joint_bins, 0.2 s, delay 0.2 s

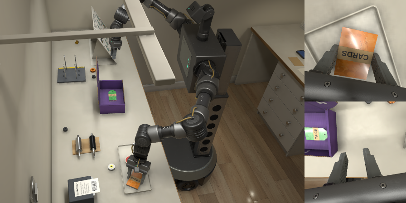R joints 122 29 -120 104 -61 17 -29, 559 -210 201, 14 11 -98, 24 -97 -7, 31. L joints 100 68 -121 89 -65 -12 -11, 485 615 21, 14 23 -96, 86 -51 0, 63. Torso joints 705. Base. Camera 611 1418 1341, -15 -71 -69, -99 14 7

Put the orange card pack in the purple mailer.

128 129 128 129 128 128 128 71 149 132 136 136 100 132 130 140 128 128 128 128
